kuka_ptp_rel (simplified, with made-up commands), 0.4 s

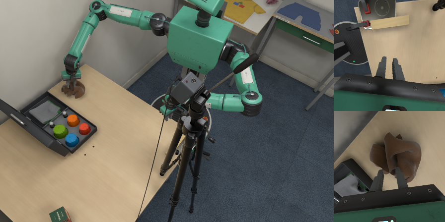R joints 60 85 -85 90 -102 57 136, 489 -665 70, 16 -13 -98, -79 58 -20, 30. L joints 100 24 -106 109 -85 75 -32, 505 39 222, 0 -1 -100, 91 -42 0, 16. Torso joints 618. Base. Camera 1294 264 1418, -56 -17 -81, -43 90 11

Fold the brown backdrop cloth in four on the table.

R: PTP_REL {A1 -1.62, A2 -1.28, A3 -0.67, A4 -1.97, A5 -0.06, A6 -2.39, A7 -0.25}
